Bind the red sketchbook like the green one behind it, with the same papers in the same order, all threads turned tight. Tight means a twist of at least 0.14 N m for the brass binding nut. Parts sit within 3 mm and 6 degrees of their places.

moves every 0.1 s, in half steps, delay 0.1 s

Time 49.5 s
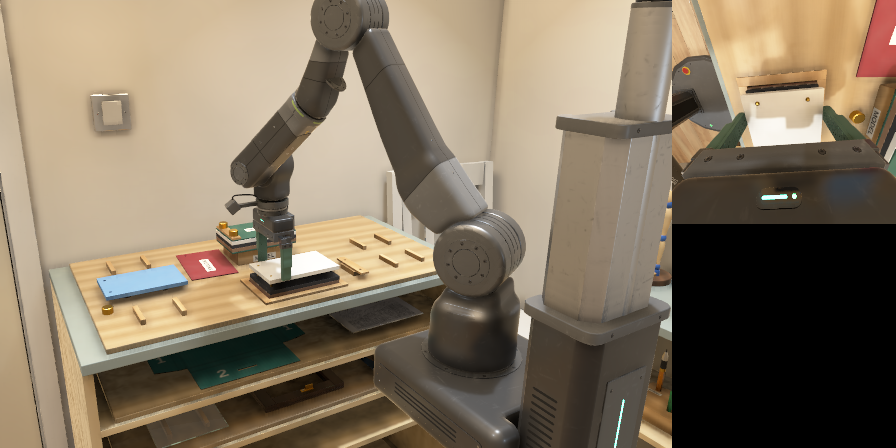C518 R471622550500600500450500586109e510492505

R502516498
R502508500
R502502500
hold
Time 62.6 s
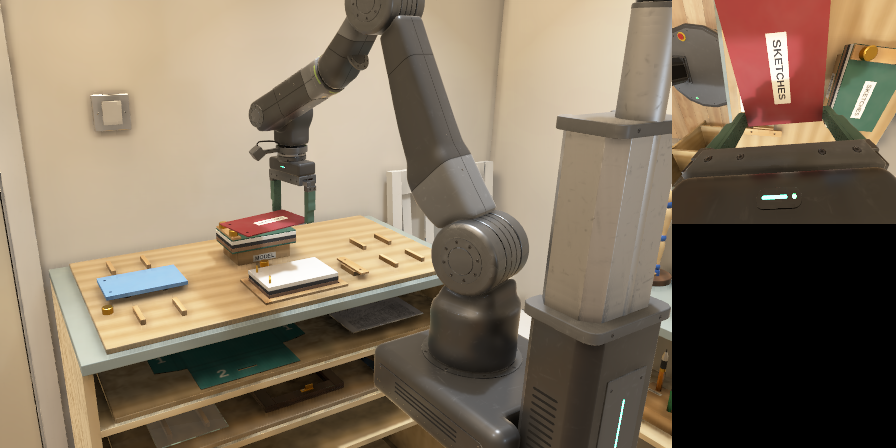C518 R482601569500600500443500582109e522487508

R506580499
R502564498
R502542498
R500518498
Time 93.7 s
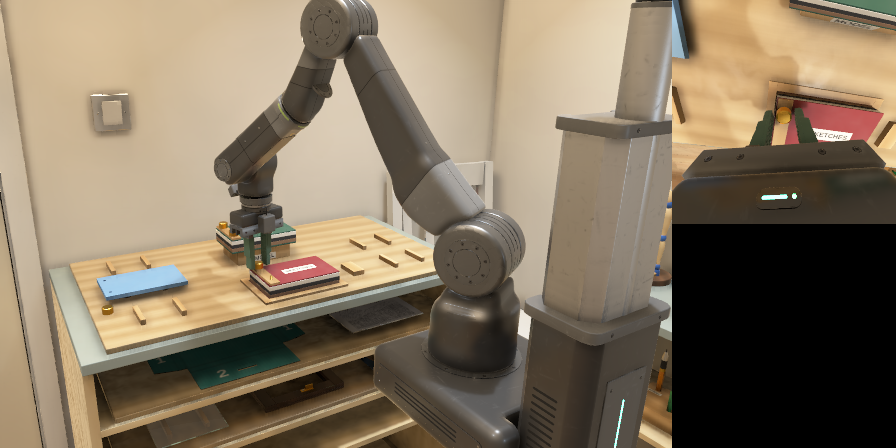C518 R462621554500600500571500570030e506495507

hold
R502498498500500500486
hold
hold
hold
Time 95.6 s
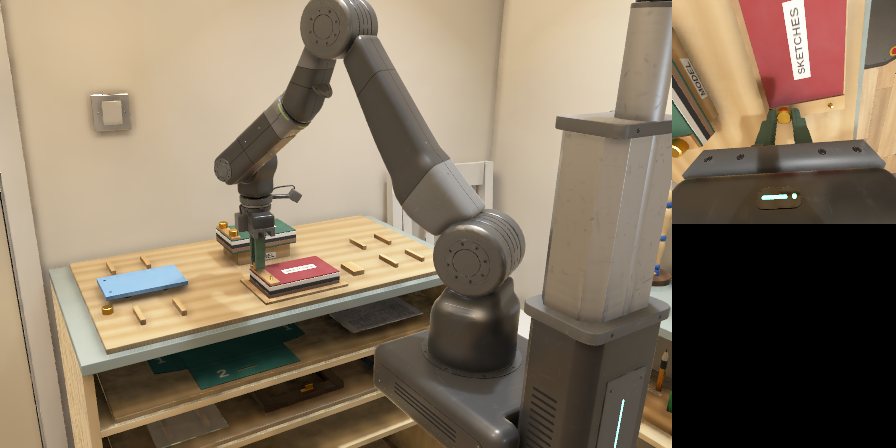C518 R462621554500600500519500402021e506495507

R502500498500620500500
R502500498500620500500
R502500498500620500500
R502500498500620500500
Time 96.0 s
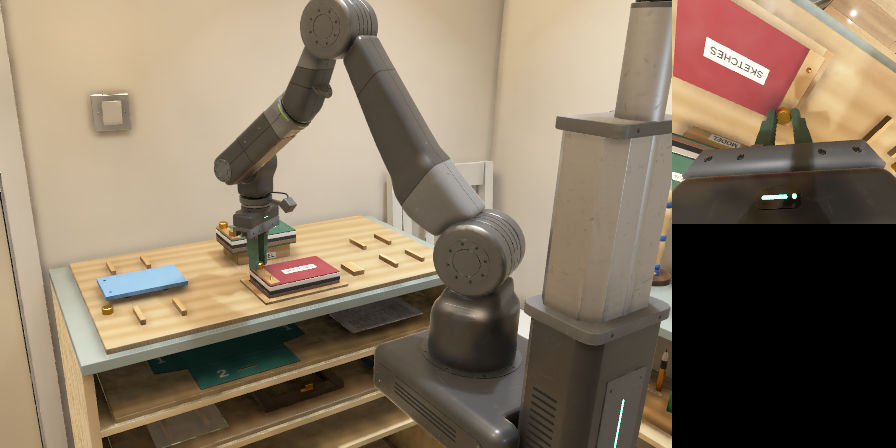C518 R462621554500600500444500417021e506495506

R502500498500620500500
R502500498500620500500
R502500498500620500500
R502500498500620500500
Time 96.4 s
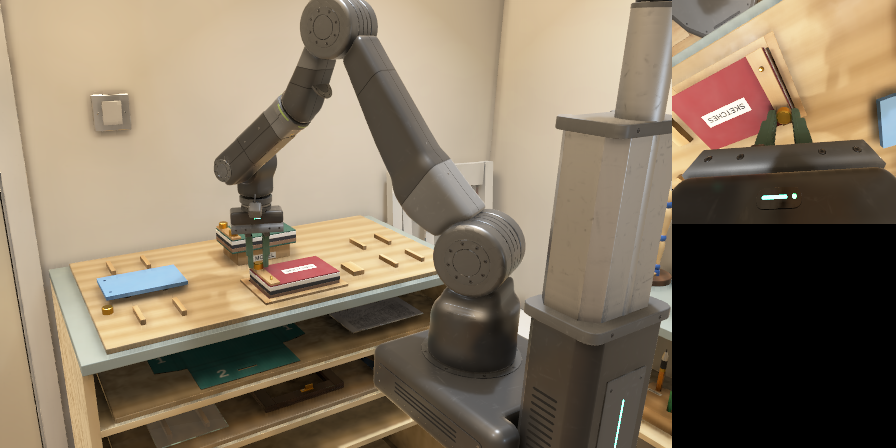C518 R462621554500600500400500492021e506495507

R502500498500620500500
R502500498500620500500
R502500498500620500500
R500498500502620500500
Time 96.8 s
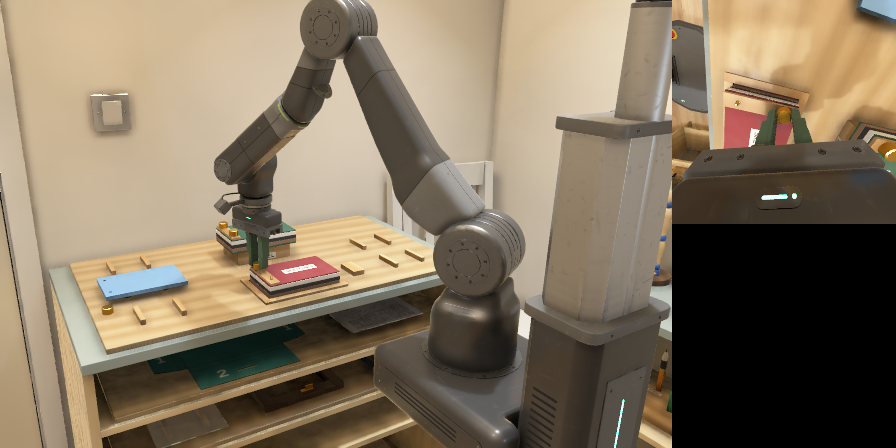C518 R462621554500600500440500580021e506495507

R500498500502620500500
R500500500502620502500
R500500500500592502500
R502498500500544500500
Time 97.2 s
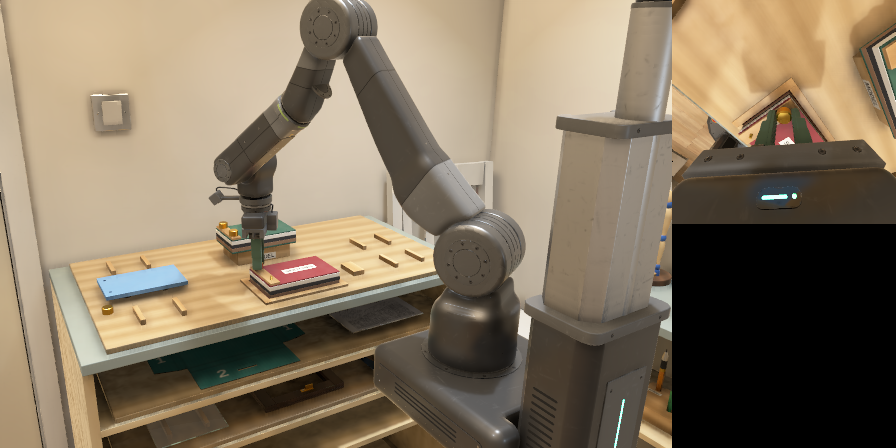C518 R462621554500600500523500597021e506495507

R502498500500512500500
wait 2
R502498498500500500510
R502498498500500500509
hold
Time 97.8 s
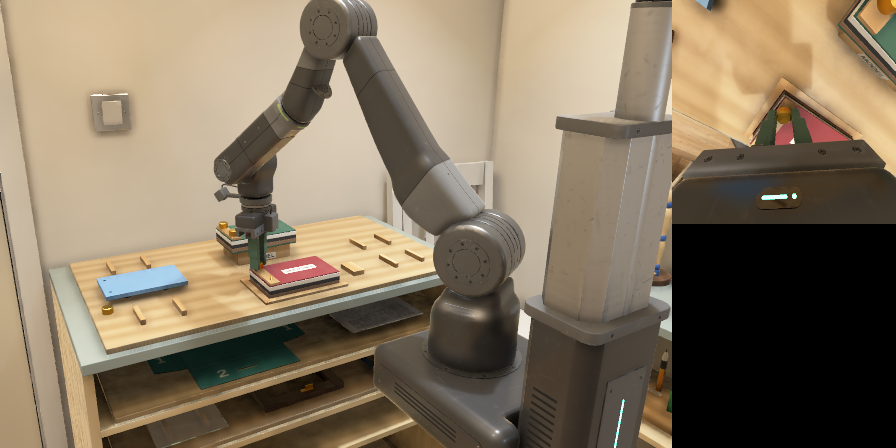C518 R462621554500600500534500594021e506495507

hold
hold
hold
R502500500500474502500
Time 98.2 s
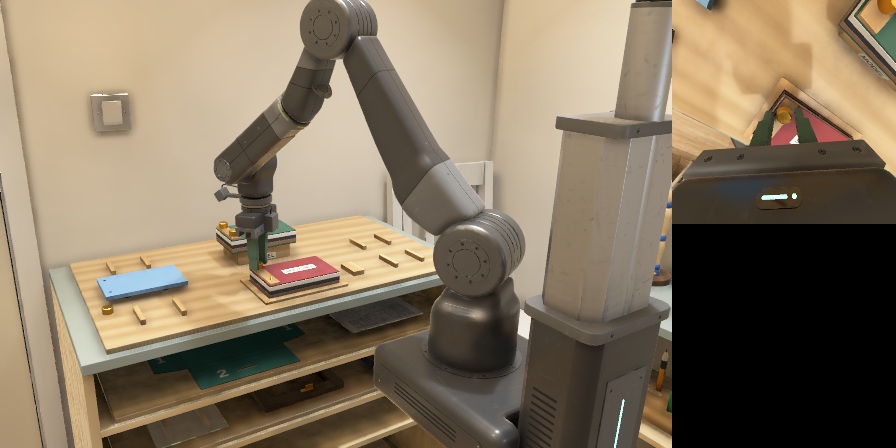C518 R462621554500600500534500594030e506495507

R502498500500426502500
R502498500500392500500
R502498498500382500500
R502498498500380500500
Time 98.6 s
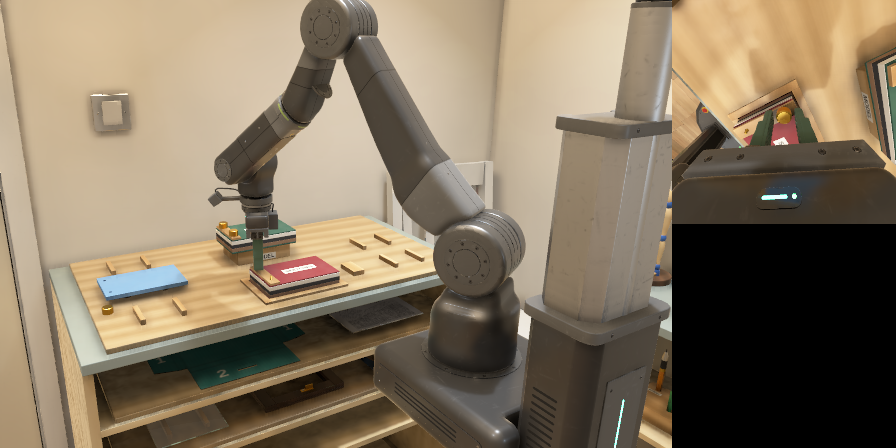C518 R462621554500600500466500594030e506495507

R502498500500380500500
R502498500500380500500
R502500500500380500500
R502498498500380502500
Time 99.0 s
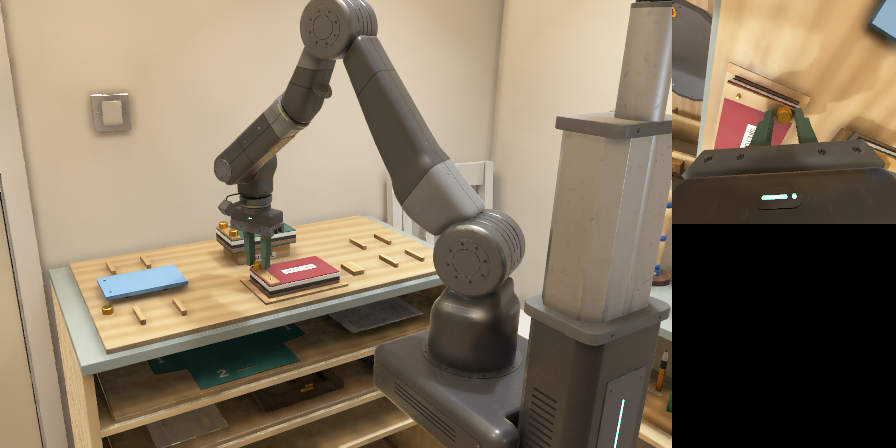C518 R462621554500600500405500532030e506495507

R502498498500380500500
R502498500500380500500
R502500498500380500500
R502498498500380500500
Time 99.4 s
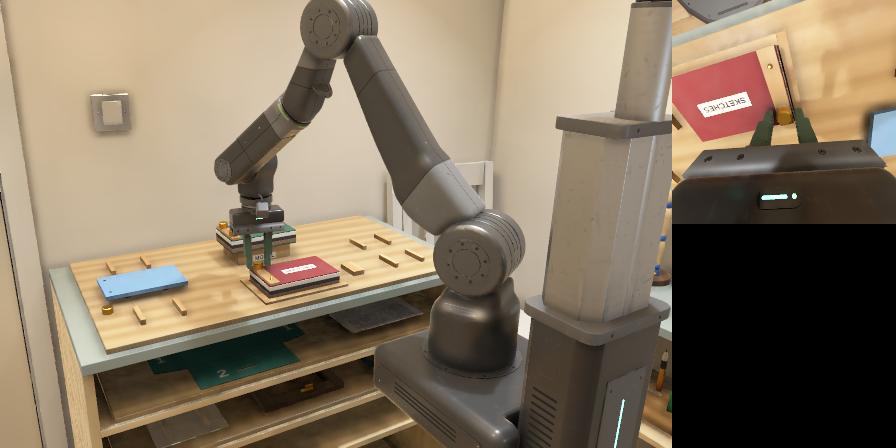C518 R462621554500600500416500445030e506495507

R502498498500380500500
R502498500500380500500
R502498500500380500500
R502498500500380500500
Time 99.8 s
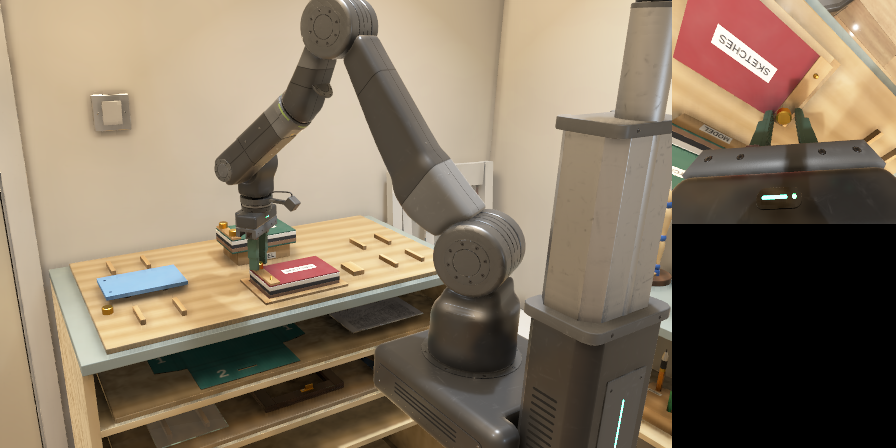C518 R462621554500600500479500402030e506495507

R502500500500380500500
R502500498500380500500
R502498498500380500500
R502498498500380500500
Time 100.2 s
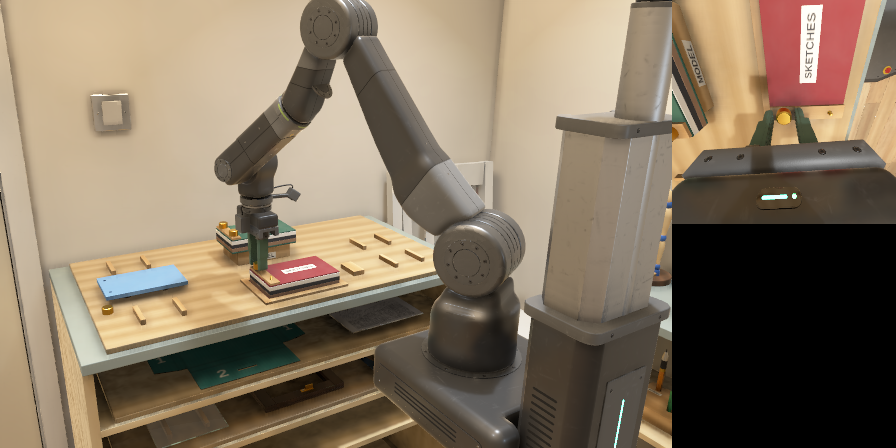C518 R462621554500600500564500423030e506495507

R500498500500380500500
R500498500500380500500
R502498500500382500500
R502498498500382502500
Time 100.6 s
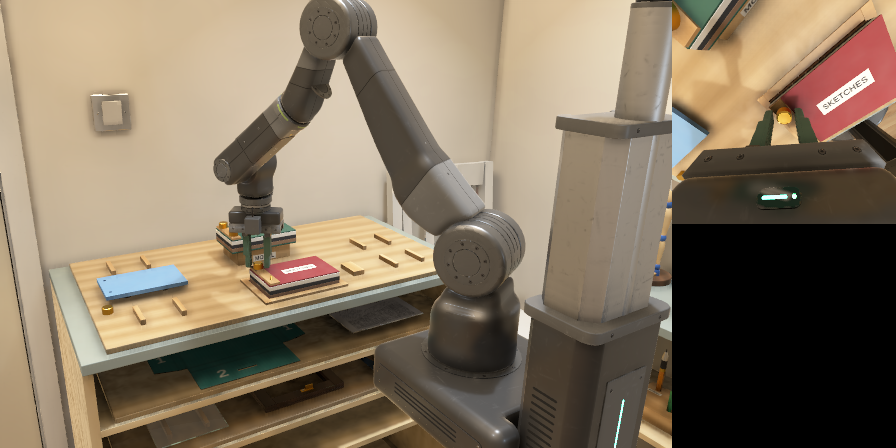C518 R462621554500600500599500512030e506495507

R502498498500380502500
R502498500500406500500
R502498500500454500500
hold
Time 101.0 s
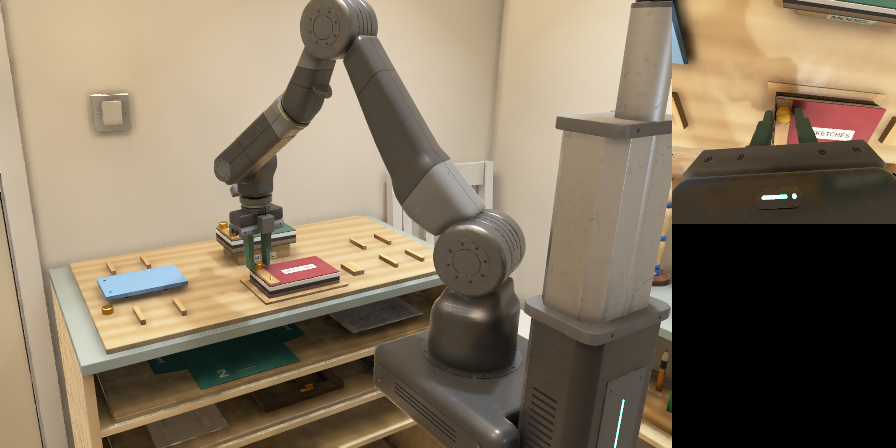C518 R462621554500600500572500570030e506495507

hold
R502500498500500500486
hold
R502498500
hold
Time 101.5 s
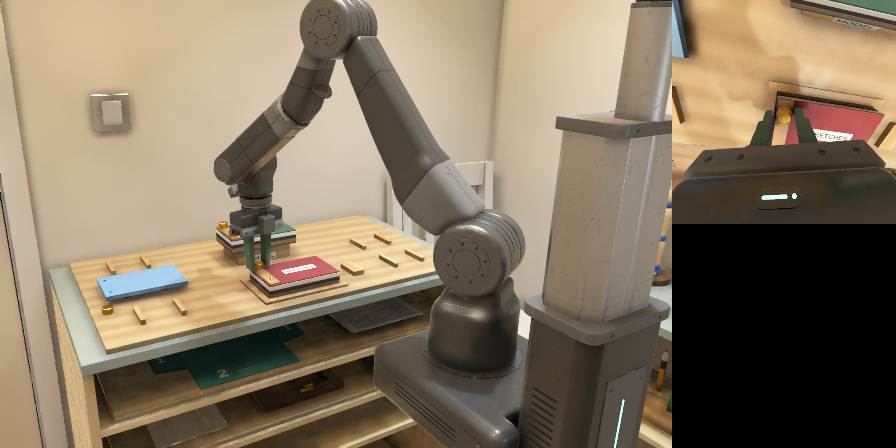C518 R462621554500600500571500570030e506495507

hold
hold
R502498498500510500500
R502498498500550500493
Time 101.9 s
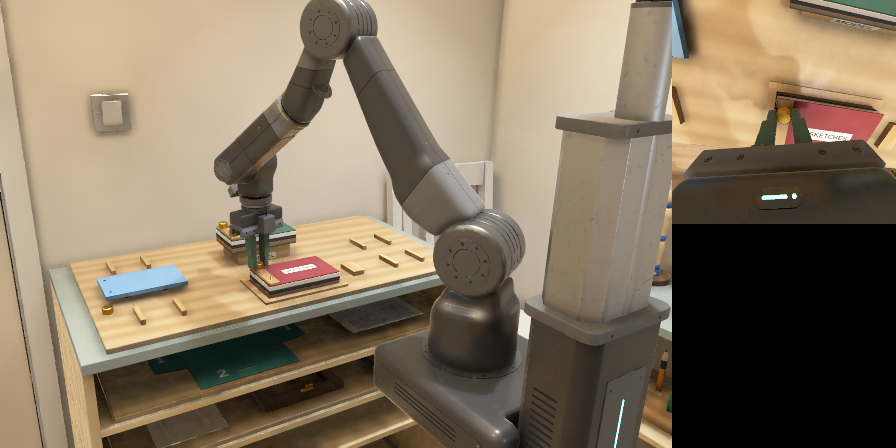C518 R462621554500600500573500568021e506495507

R502500498500594500504
R502500498502616500500
R502500498502620500500
R502500498500620500500
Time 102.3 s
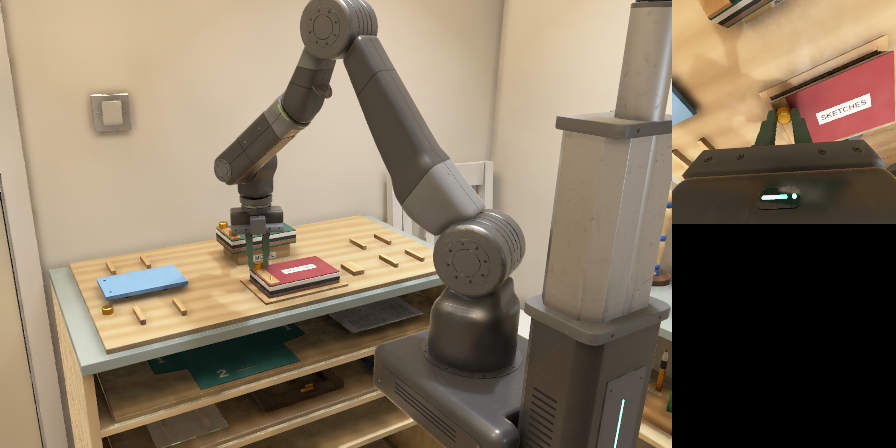C518 R462621554500600500600500508021e506495507

R502500498500620500500
R502500498500620500500
R502500498500620500500
R502500498500620500500
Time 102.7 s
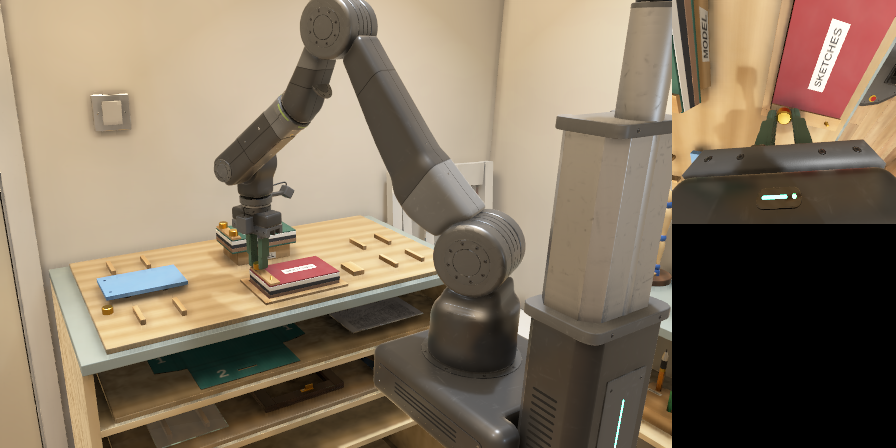C518 R462621554500600500568500427021e506495507

R502500498500620500500
R502500498500620500500
R502500498500620500500
R502500500500620500500
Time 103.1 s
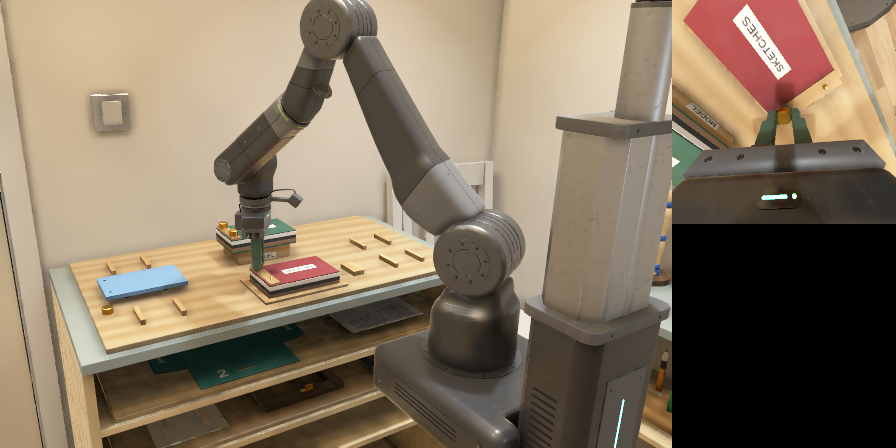C518 R462621554500600500475500403021e506495507

R502500500502620500500
R502500500502620500500
R502500498500620500500
R502500498500620500500
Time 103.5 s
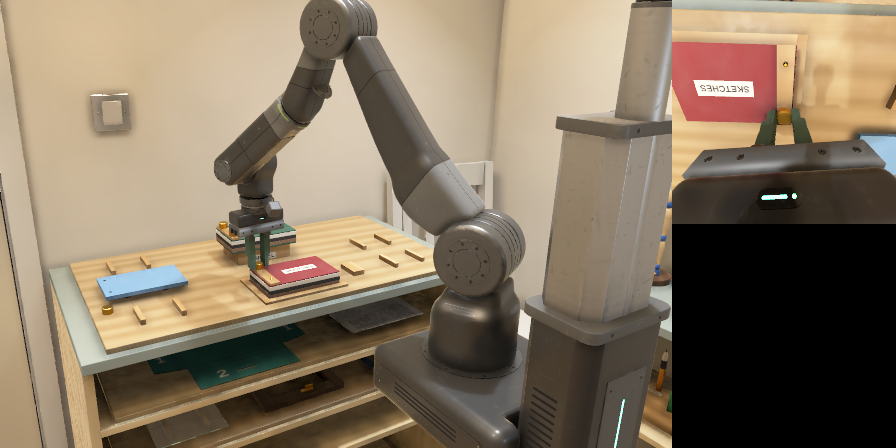C518 R462621554500600500414500450021e506495507

R502500498500620500500
R502500500502620500500
R502500500502620500500
R502500500500620500500
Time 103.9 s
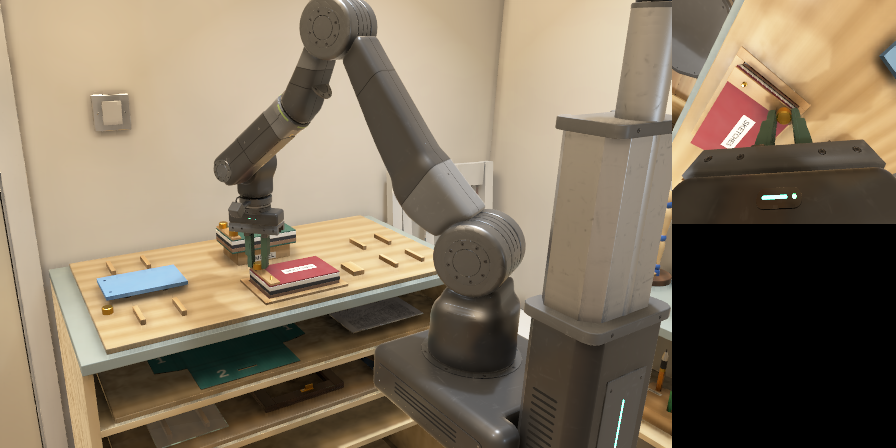C518 R462621554500600500407500536021e506495507

R502500498500620502500
R502500498502620500500
R502500498502620500500
R502498498500620500500
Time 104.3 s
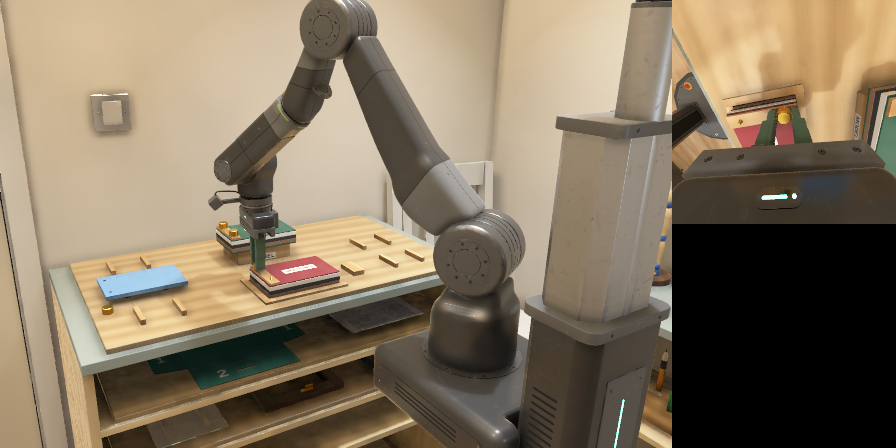C518 R462621554500600500481500598021e506495507

R502498500500612502500
R502498500500570500500
hold
R502498498500504500500
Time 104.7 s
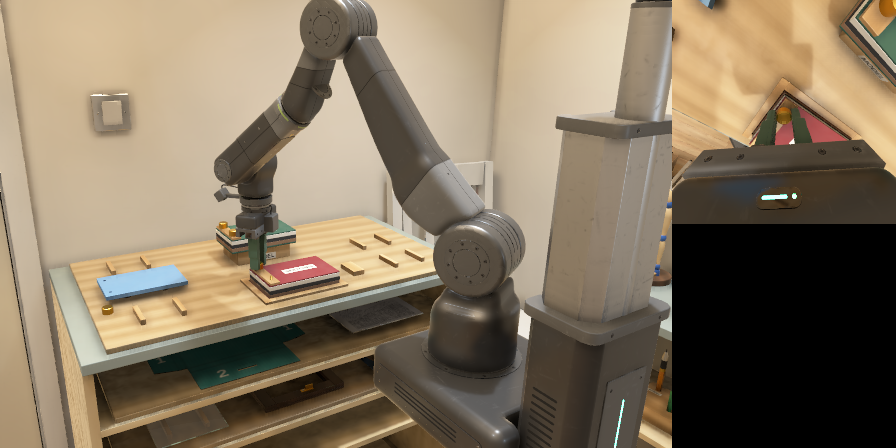C518 R462621554500600500533500594021e506495507

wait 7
R502498498500500500510
R502498498500500500509
hold
hold
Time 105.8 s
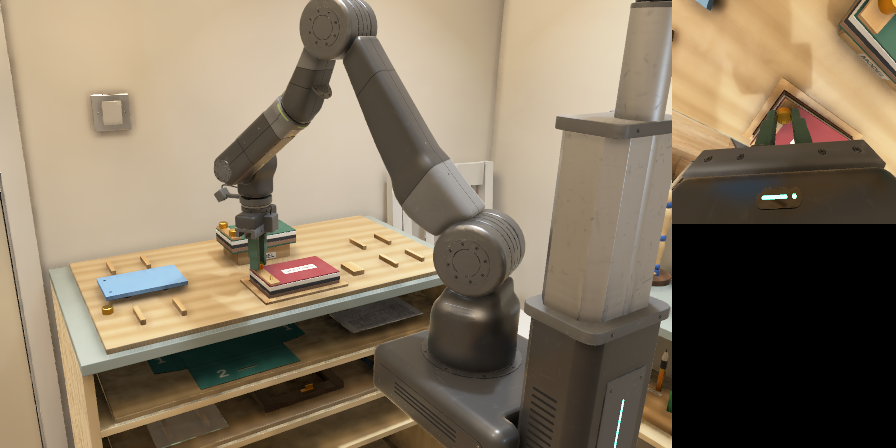C518 R462621554500600500534500594026e506495507

hold
hold
R502498500500472500500
R502498500500426500500
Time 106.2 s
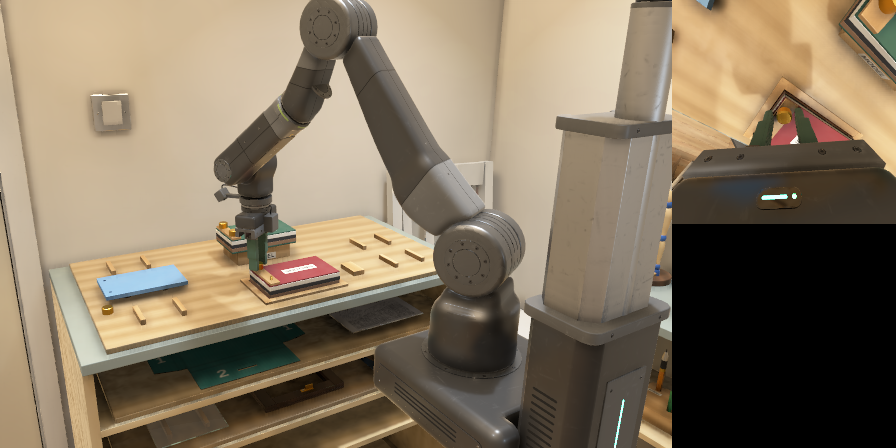C518 R462621554500600500531500595030e506495507

R502498498500392502500
R502498498500382502500
R502498500500380500500
R502498500500380500500
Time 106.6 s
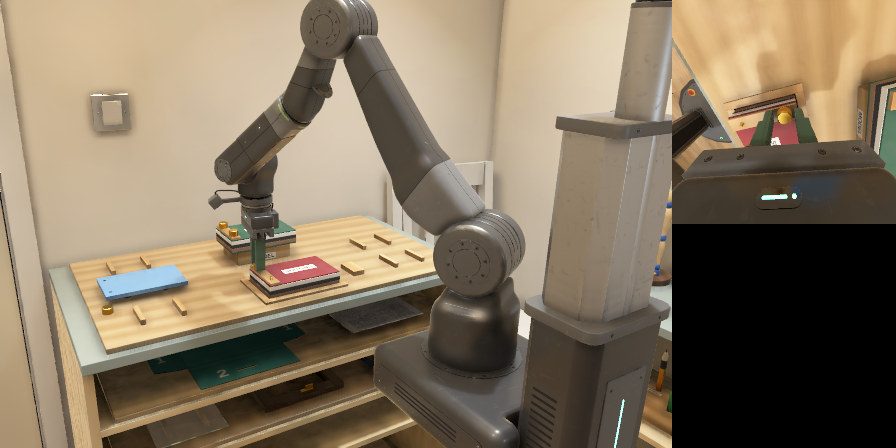C518 R462621554500600500455500589030e506495507

R502500498500380500500
R502498498500380500500
R502498498500380500500
R502498500500380500500
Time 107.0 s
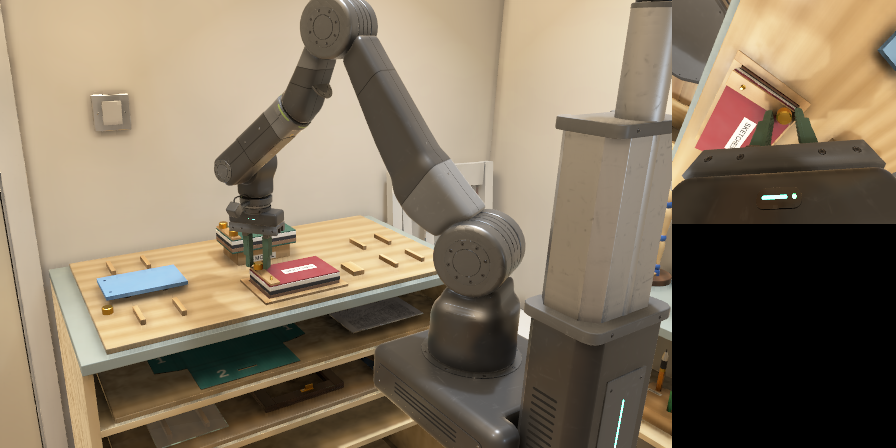C518 R462621554500600500400500509030e506495506

R502498500500380500500
R502498500500380500500
R502498498500380500500
R502500498500380500500
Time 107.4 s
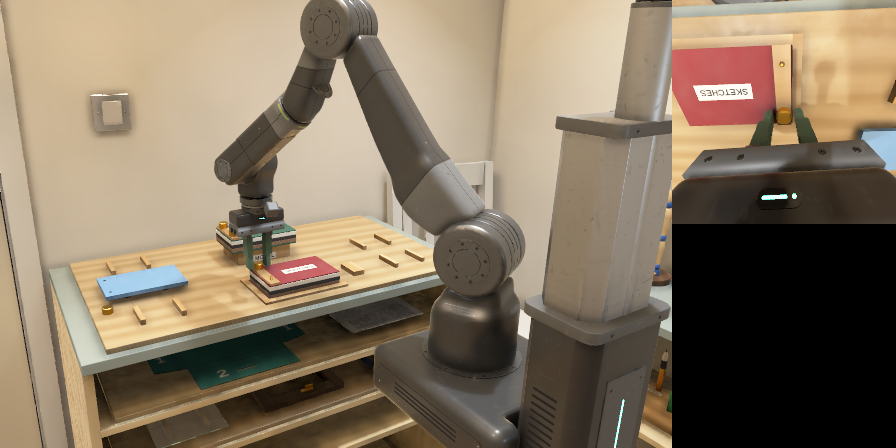C518 R462621554500600500423500436030e506495506

R502500498500380500500
R502498500500382500500
R502498500500382500500
R502498500500380500500
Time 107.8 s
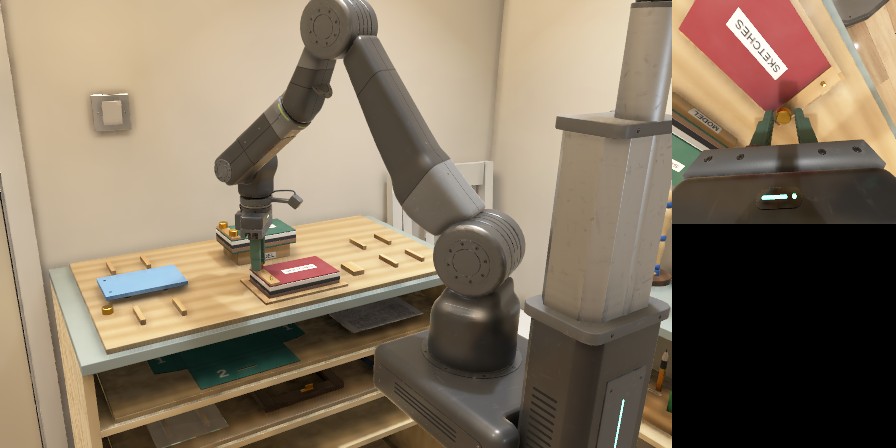C518 R462621554500600500501500400030e506495507

R502498498500380500500
R502498498500380500500
R502498498500380500500
R502498500500380500500
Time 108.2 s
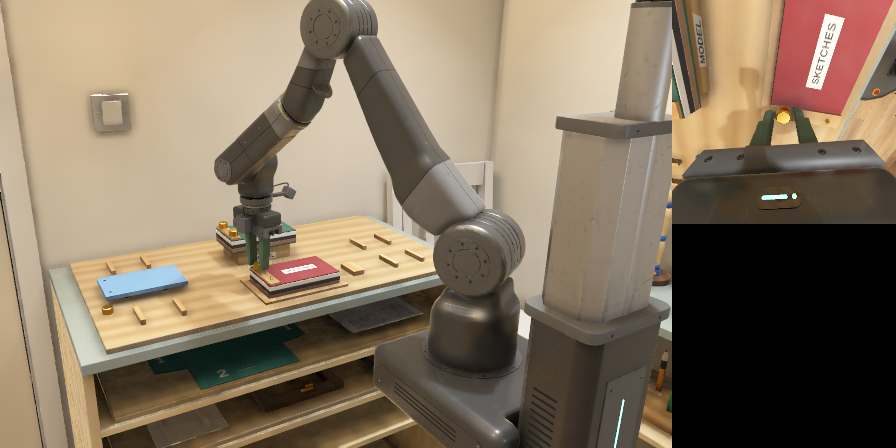C518 R462621554500600500585500448030e506495507

R502498500500380500500
R502500500500380500500
R502500498500380502500
R502498498500380502500
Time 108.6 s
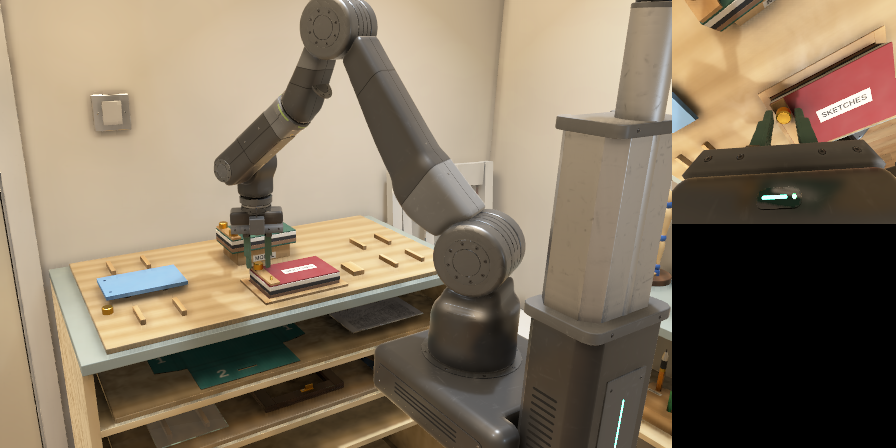C518 R462621554500600500597500524030e506495507

R502498500500408500500
R502498500500454500500
hold
hold
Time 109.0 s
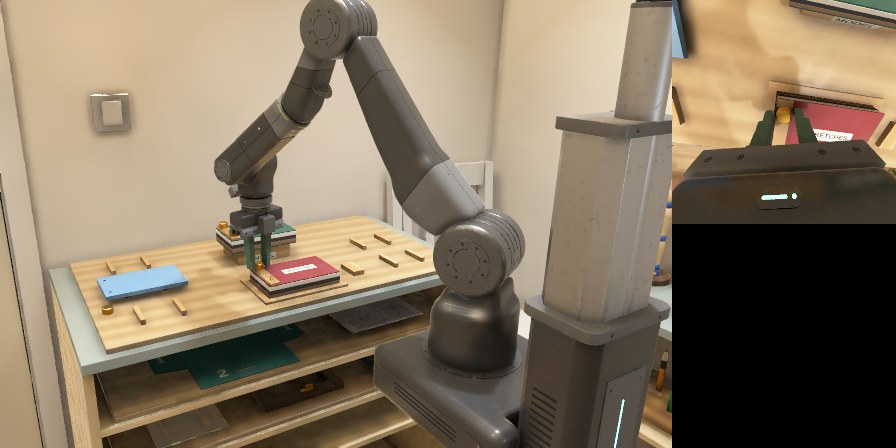C518 R462621554500600500571500570030e506495507

hold
R502498498500500500486
hold
hold
hold
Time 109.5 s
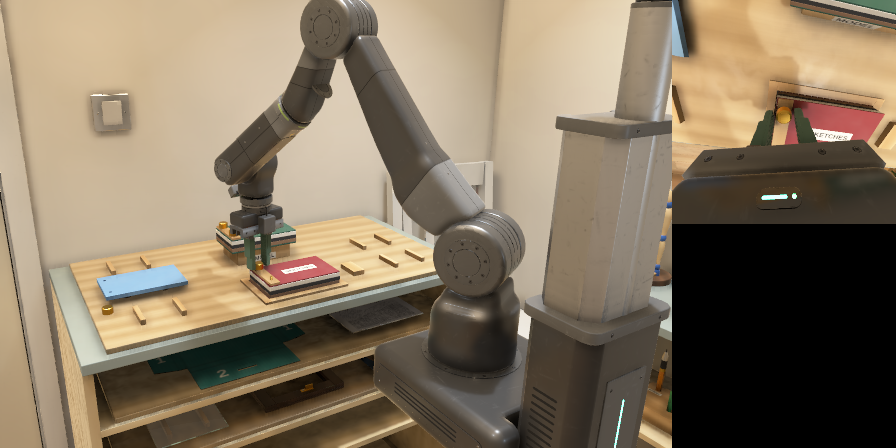C518 R462621554500600500571500570021e506495507

hold
hold
R502500500500528500493
R502500500500576500504
R502500500500608500500
